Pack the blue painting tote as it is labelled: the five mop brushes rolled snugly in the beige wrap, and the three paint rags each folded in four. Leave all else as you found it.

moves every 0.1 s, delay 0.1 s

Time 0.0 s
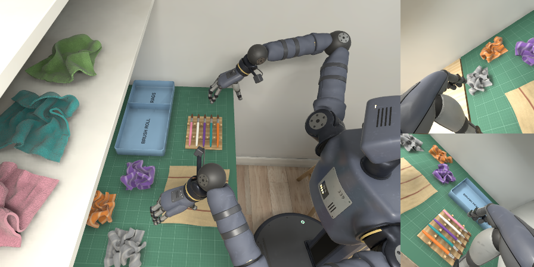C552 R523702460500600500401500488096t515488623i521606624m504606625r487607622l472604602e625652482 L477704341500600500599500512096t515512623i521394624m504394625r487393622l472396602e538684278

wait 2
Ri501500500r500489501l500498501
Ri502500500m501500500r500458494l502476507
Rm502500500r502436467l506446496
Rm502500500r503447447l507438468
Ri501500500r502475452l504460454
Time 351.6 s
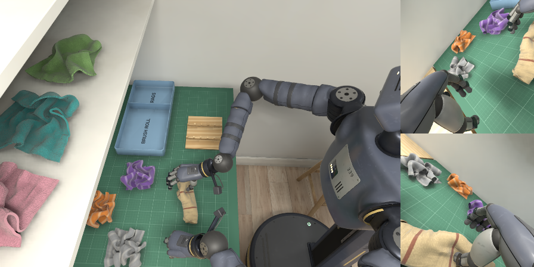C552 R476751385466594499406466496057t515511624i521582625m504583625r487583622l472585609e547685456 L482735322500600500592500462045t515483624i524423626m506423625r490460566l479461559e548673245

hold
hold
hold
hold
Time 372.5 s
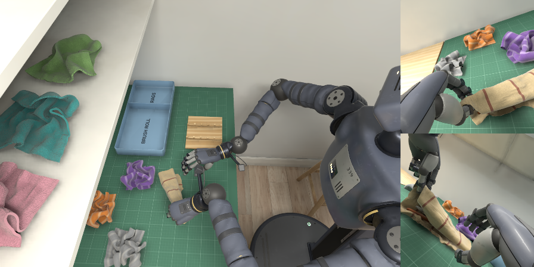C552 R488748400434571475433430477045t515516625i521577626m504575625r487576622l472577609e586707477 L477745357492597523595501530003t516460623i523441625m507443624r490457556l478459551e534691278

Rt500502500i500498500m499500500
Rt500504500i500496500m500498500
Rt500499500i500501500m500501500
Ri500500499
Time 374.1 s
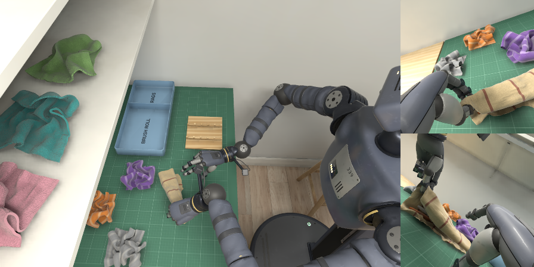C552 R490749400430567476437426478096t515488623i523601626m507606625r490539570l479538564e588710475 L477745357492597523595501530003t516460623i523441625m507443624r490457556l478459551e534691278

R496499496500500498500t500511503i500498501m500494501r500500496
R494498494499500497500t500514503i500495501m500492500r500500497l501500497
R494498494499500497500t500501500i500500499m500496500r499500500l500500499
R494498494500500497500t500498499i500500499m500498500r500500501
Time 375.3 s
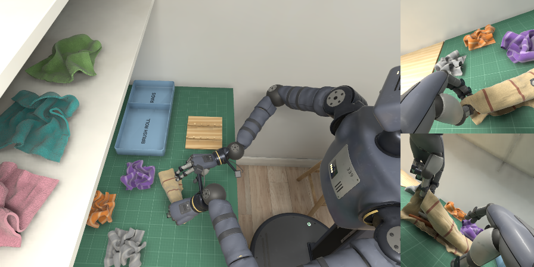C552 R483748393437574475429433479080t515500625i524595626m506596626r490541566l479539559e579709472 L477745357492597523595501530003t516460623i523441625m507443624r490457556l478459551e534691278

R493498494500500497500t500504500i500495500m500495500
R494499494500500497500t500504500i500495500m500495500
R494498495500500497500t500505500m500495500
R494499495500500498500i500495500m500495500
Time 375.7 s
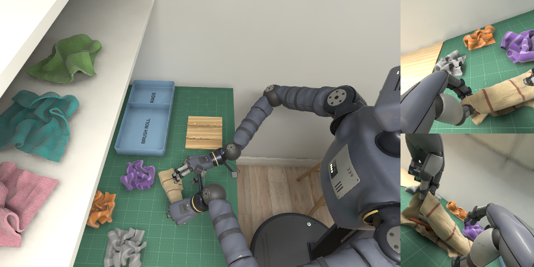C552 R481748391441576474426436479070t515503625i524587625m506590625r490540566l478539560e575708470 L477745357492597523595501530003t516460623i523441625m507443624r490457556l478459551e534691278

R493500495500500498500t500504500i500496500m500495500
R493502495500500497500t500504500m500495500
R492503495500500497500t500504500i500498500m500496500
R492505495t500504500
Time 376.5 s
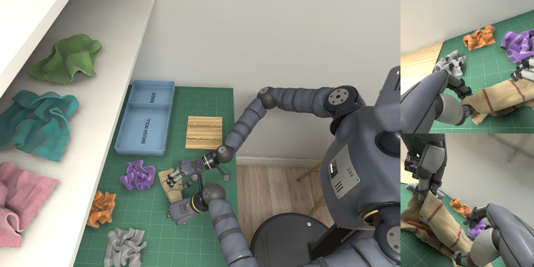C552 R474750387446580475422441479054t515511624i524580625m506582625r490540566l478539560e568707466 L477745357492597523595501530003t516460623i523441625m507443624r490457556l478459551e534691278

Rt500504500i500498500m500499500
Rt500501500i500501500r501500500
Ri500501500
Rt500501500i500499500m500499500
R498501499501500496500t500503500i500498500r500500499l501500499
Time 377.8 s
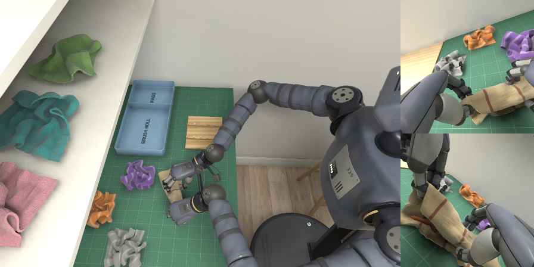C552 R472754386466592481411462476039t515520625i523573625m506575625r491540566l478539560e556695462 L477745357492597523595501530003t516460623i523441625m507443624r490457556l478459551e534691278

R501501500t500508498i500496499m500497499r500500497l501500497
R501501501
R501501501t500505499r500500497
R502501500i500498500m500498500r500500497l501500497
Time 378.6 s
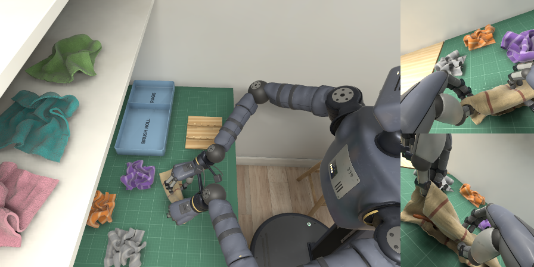C552 R473755386466592480411462476026t515528623i524569625m506570624r490540561l479539555e557696463 L477745357492597523595501530003t516460623i523441625m507443624r490457556l478459551e534691278

R501500500t500502500r500501498
Rt500503500i500497500m500498500l500501499
Rl500501499
Rr499501499
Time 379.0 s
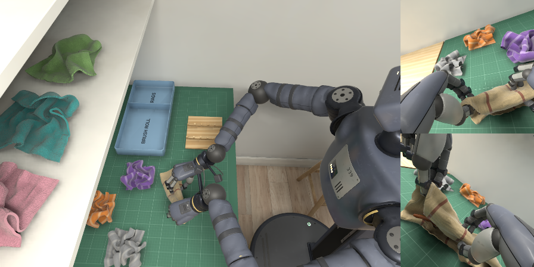C552 R473755386466592480411462476023t516530623i524568625m506568624r491541558l479540553e557696463 L477745357492597523595501530003t516460623i523441625m507443624r490457556l478459551e534691278

Rt500504499i499496499m500498500
Rr499502499
Rm500498500
hold
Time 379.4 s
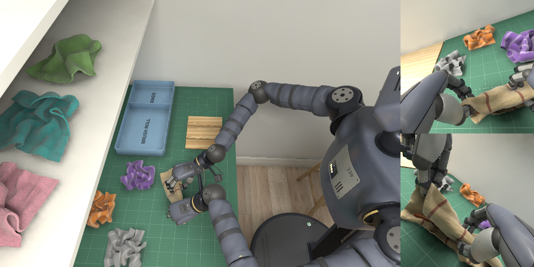C552 R473755386466592480411462476022t516530623i524567625m506567625r490542557l479541552e557696463 L477745357492597523595501530003t516460623i523441625m507443624r490457556l478459551e534691278

hold
hold
hold
hold
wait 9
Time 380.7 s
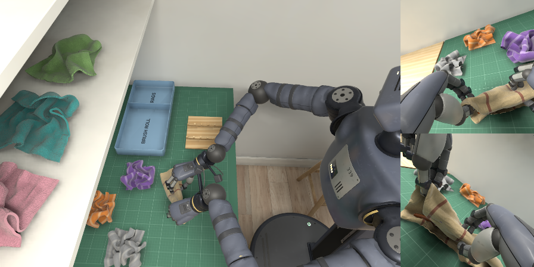C552 R473755386466592480411462476022t516529623i523567625m506567625r490543557l478541552e557696463 L477745357492597523595501530003t516460623i523441625m507443624r490457556l478459551e534691278

hold
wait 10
R500498500
R501497500
R501496500
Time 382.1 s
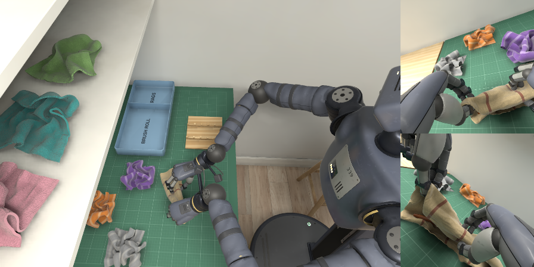C552 R473755386466592480411462476022t516530623i523567625m506566625r490543557l478541552e557696463 L477745357492597523595501530003t516460623i523441625m507443624r490457556l478459551e534691278

R501496500
R500497500
Rt500502500i500497500m500499500
hold
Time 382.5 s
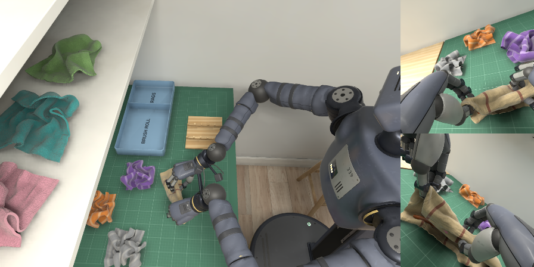C552 R473753386466592480411462476017t516533623i523564625m506565625r490543557l478541552e557695464 L477745357492597523595501530003t516460623i523441625m507443624r490457556l478459551e534691278

Rt500502500m500499500
Rt500502500i500498500m500498500
Rt500502500
Rt500502500
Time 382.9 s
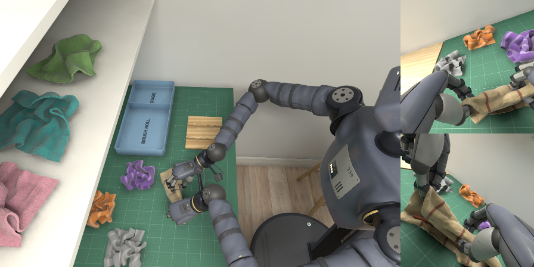C552 R473753386466592480411462476014t516534623i523563625m506564625r490543557l478541552e557695464 L477745357492597523595501530003t516460623i523441625m507443624r490457556l478459551e534691278

Ri500497499m500498499
Rt500503499
hold
Rm500499500
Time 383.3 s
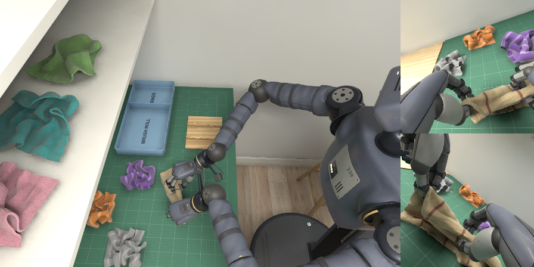C552 R473753386466592480411462476012t516535623i523562625m506562624r490543557l478541552e557695464 L477745357492597523595501530003t516460623i523441625m507443624r490457556l478459551e534691278

hold
L500500500
Rt500503500 L500504499499500500500
L501507499
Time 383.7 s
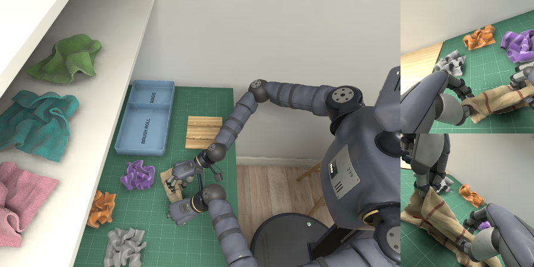C552 R473753386466592480411462476012t516535623i523562625m506562624r490543557l478541552e557695464 L477745357492597523595501530003t516460623i523441625m507443624r490457556l478459551e534691278

L501509499498500499500
Ri500497500m500498500 L501509499498500499500
Rt500504499 L501509499498500500500
L501508499498500500500
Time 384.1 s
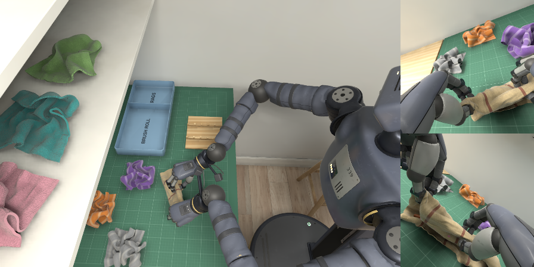C552 R473754386466592480411462476012t516535624i524561625m506562625r490543557l478541552e557695464 L478749357493598520595501530003t516460623i523441625m507443624r490457556l478459551e534693279

Rt500505499i499497499m500497499 L501508498498500499500
Ri499496499 L501509498
L501509499498500500500
L501507500
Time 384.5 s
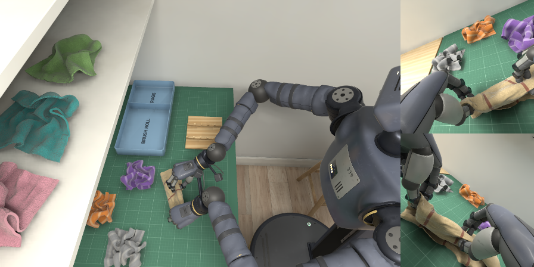C552 R473753386466592480411462476012t516534624i523561625m506562625r490543557l478541552e557695464 L478753356494598517595501530003t516460623i523441625m507443624r490457556l478459551e535694280

Rt500499500i500499500m500500501r500499502l500499502 L500504500
Ri500495500m500496501r500498509l500498507
hold
Ri500494500m500495500
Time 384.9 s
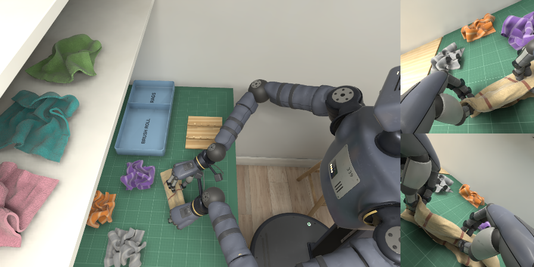C552 R473753386466592480411462476012t515532624i524559626m506560626r490541562l478539556e557695464 L478754356493598516595501530003t516460623i523441625m507443624r490457556l478459551e535695281

Rt500501500i500493499m500494499
Rt500501500i500493499m500493499
Ri500492499m500493499
Rm500494500
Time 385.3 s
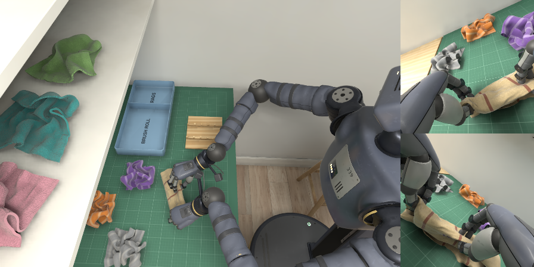C552 R473753386466592480411462476007t515531625i524552625m507554625r490541566l478539559e557695464 L478754356493598516595501530003t516460623i523441625m507443624r490457556l478459551e535695281

Ri500495499m500495500
Rt500502500i499498500m500499500
Rt500507498i499497499m499498498r500500499
Rt501510498i499497499m499497498r500500497l501501497
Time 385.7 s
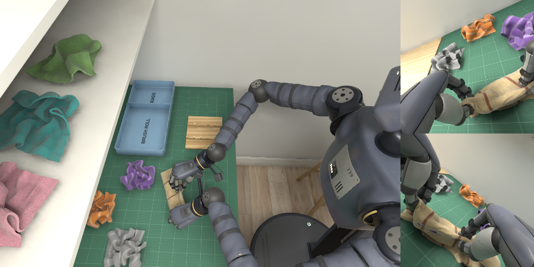C552 R473753386466592480411462476001t515532625i524547625m507550626r490541566l478539559e557695464 L478754356493598516595501530003t516460623i523441625m507443624r490457556l478459551e535695281

Ri499497499
Rm500497499r500500497
Rm500497499r500500497l501500498
Rt501507498l500500498
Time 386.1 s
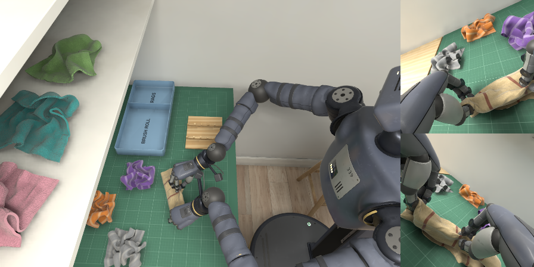C552 R473753386466592480411462476000t515535624i523547625m506549625r490541563l479540556e557695464 L478754356493598516595501530003t516460623i523441625m507443624r490457556l478459551e535695281

Rr500500497l500500498
Rr500501497l500501498
Rl500501498
Rr500501498 Lt500493498m499503499l500500501
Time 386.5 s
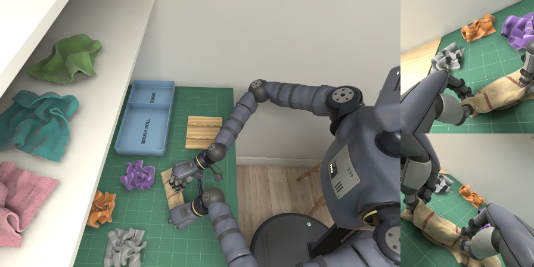C552 R473753386466592480411462476000t515535624i523547625m506548625r490541559l478540554e557695464 L478754356493598516595501530003t516460623i523441625m507443624r490457556l478459551e535695281

Rr500501498l500501499 Lt500499500i500502500m499501500r500501504l501501503
L501501499t499507501i500497500m500496501r501504505l501502507
Lt499509502i500496501m500495501r500502505
Lt499509502m500495501
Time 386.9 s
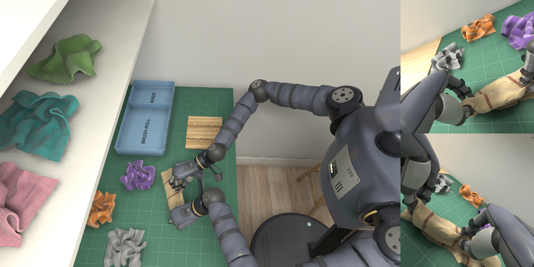C552 R473753386466592480411462476000t515535624i523547625m506548625r490542557l478542552e557695464 L478755356493598516595501530008t515463623i523440625m506441625r490460561l479460556e535695281

Lt500504501i500499501m500498501r500500502l500500502
Lt500504500i500497500m500497500r500500502l500500502
Lr500500502
Lr500500502
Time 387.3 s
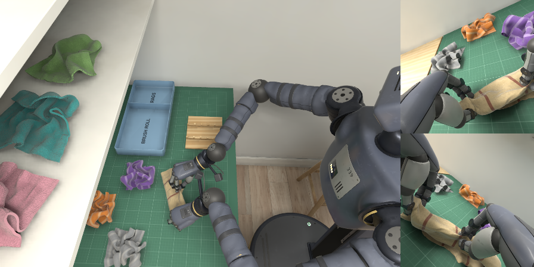C552 R473753386466592480411462476000t515535624i523547625m506548625r490542557l478542552e557695464 L478755356493598516595501530018t515470625i523437626m506436626r490460564l478461559e535695280

Lt501500500i501500500m501500500r500500502
Lt500503500i500497500m500497500
L500500500
hold
Lt500501500
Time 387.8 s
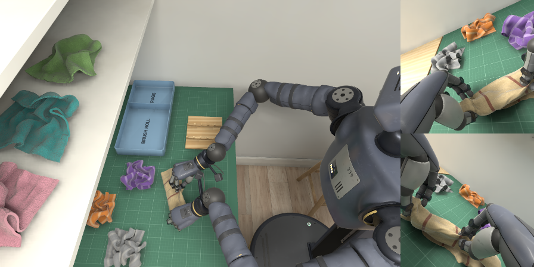C552 R473753386466592480411462476000t515535624i523547625m506548625r490542557l478542552e557695464 L478755356493598516595501530026t515474625i524433626m506433625r490460566l478461560e535695280

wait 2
L500500499t500503500i500497500m500497500
L500501499
hold
L500500500t501500500i501500500m500500499
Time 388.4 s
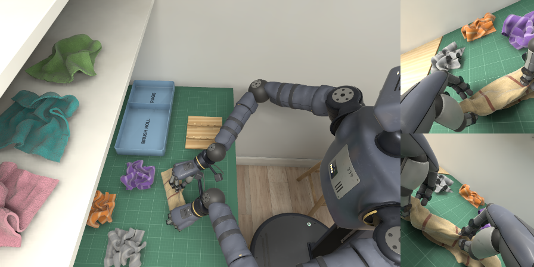C552 R473753386466592480411462476000t515535624i523547625m506548625r490542557l478542552e557695464 L478755355493598516595501530032t514477625i523430626m506430625r490460566l478461560e535695280

Lt501503500i500497500m500497500
hold
L500500500t500503500
Lt500501500i500500499m500499500
L501498496499501500500t500502500i500499500m500499500
L502494491498503502500t500501500i500499500
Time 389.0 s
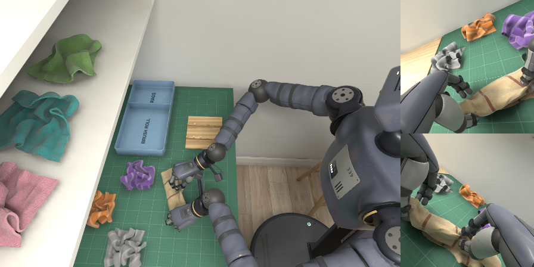C552 R473753386466592480411462476000t515535624i523547625m506548625r490542557l478542552e557695464 L478755355493598516595501530037t515479625i524427625m506427625r490460566l478461560e535695280

L503490487498504503500t500502500i500497500m500498500e501491485
L504490486498504503500t500501500i500499500m500499500
L504491486497504503500t500502500i500498500m500498500
L505491486497505504500
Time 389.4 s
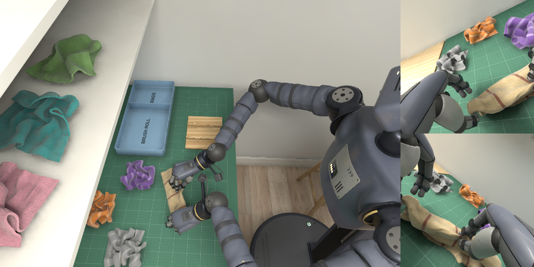C552 R473753386466592480411462476000t515535624i523547625m506548625r490542557l478542552e557695464 L479752350491599514597506525041t515481625i524425625m506425625r490460566l478461560e536693275

L508491485496507506500
L511492483496508508500
L513493482496509509500
L514493483496510510500
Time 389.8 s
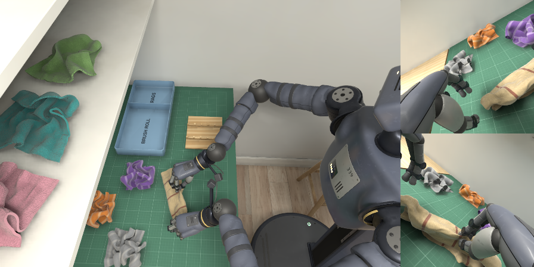C552 R473753386466592480411462476000t515535624i523547625m506548625r490542557l478542552e557695464 L482748344483598510598516515043t515482625i524424625m506424625r490460566l478461560e539690266

L511495488497507507500e508494482
L505498495498503503500
R500500500i499496499
L500500501500500500500
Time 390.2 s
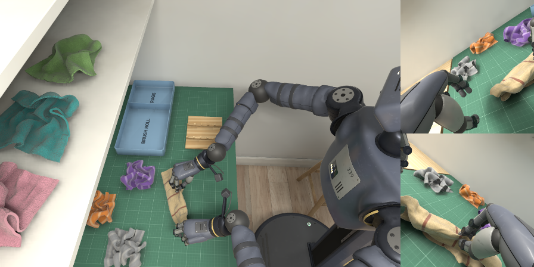C552 R473753386466592481411462476000t515535624i523547625m506548625r490542557l478542552e557695464 L486746338474596507596526504043t515482625i524424625m506424625r490460566l478461560e542689259

hold
hold
R499498499
R498496499501500499500
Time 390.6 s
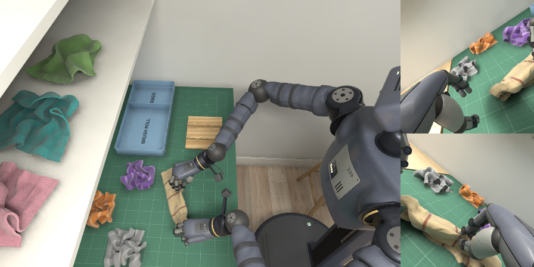C552 R473753386466592480411462476000t515536624i524548625m506548625r490542557l478542552e557695464 L486746338474596507596526504043t515482625i524424625m506424625r490460566l478461560e542689259

R497495499
R497494499501500499500
R497494499502501499500
R496494499502501499500
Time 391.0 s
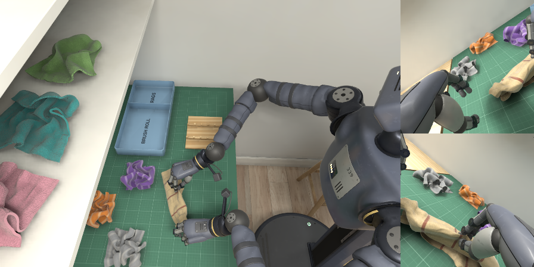C552 R472751385467593482410464475000t515536624i524548625m506548625r490542557l478542552e556693463 L486746338474596507596526504043t515482625i524424625m506424625r490460566l478461560e542689259

R497495498
R496494498501500499500
R496495498502500499500
R495495499e493491496
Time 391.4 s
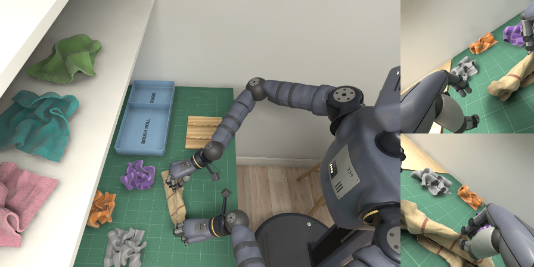C552 R471749385469594484409465475000t515536624i524548625m506548625r490542557l478542552e554690462 L486746338474596507596526504043t515482625i524424625m506424625r490460566l478461560e542689259

R494496499501501499500e494493496
R494496499501501499500e494495495
R495497498501500499500
R495497498502500499500
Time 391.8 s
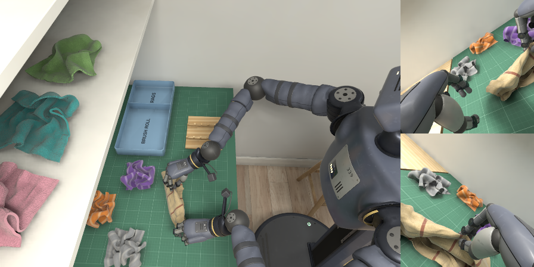C552 R468747384470594486409467475000t515536624i524548625m506548625r490542557l478542552e551688460 L486746338474596507596526504043t515482625i524424625m506424625r490460566l478461560e542689259

R495496498
R494496498
R496498499501500500500
hold
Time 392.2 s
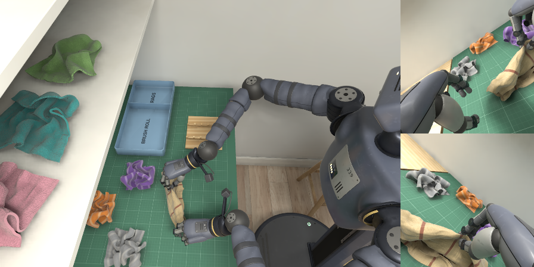C552 R466746384471595488408468475000t515536624i524548625m506548625r490542557l478542552e549686458 L486746338474596507596526504043t515482625i524424625m506424625r490460566l478461560e542689259

hold
hold
R497502499501501498500
R494504498502501496500
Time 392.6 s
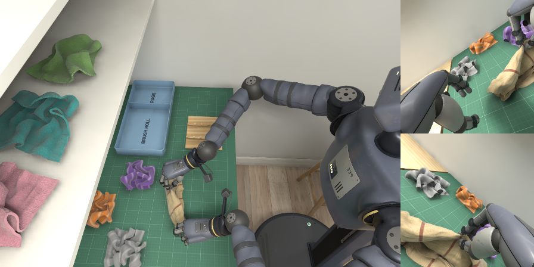C552 R465746384471595488409469475000t515536624i524548625m506548625r490542557l478542552e549685458 L486746338474596507596526504043t515482625i524424625m506424625r490460566l478461560e542689259

R492504497503500496500
R492505498503500496500
R493505498502500495500
R493504498502500495500
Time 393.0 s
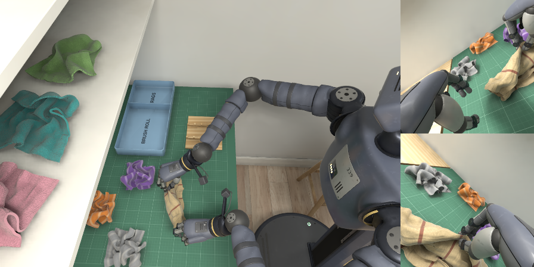C552 R463748383476597492407475474000t515536624i524548625m506548625r490542557l478542552e545683453 L486746338474596507596526504043t515482625i524424625m506424625r490460566l478461560e542689259

R493505497502500496500
R493505497502500496500
R494506498502501496500
R494507498502500497500
